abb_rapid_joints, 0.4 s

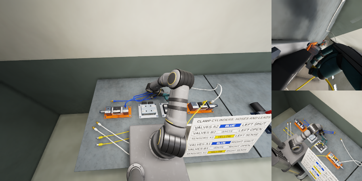R joints 19 51 23 108 107 -98 -100, 333 -159 912, -84 -46 -29, 50 -86 -8, 7, tips 11 25 104, 20 46 105, 2 45 105. Torso joints 581. Base. Camera 13 155 1544, 59 -3 -81, -6 -100 0
MoveAbsJ [18.6,50.6,23.3,108.0,106.8,-98.1,-100.3], vmax, fine, tool0;
g_MoveTo 7.4;
Set_thumb [10.9,25.5,104.3];
Set_index [19.8,45.8,104.9];
Set_middle [1.7,45.3,104.6];
Set_torso [581.1];
Set_base [0.0,0.0,0.0];

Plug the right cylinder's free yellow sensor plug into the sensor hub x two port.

MoveAbsJ [18.6,51.9,22.9,107.8,106.4,-97.5,-99.5], vmax, fine, tool0;
g_MoveTo 0.0;
Set_thumb [15.9,47.9,95.9];
Set_index [17.6,35.5,100.4];
Set_middle [4.1,35.4,99.1];
Set_base [-0.1,-0.1,0.0];
